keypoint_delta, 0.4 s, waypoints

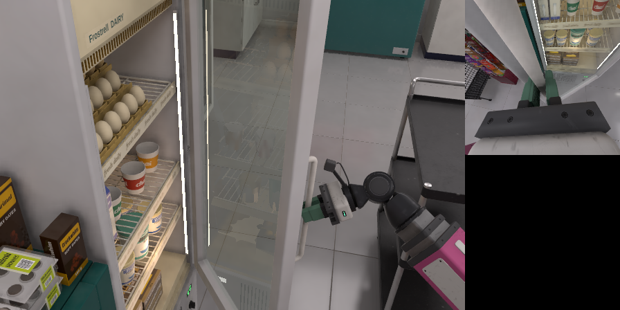R 197 743 860, -91 41 -3, -3 0 100, 14. Camera 1821, 1 56 83, 100 -2 0

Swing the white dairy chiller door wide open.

R579499563502502500501502488
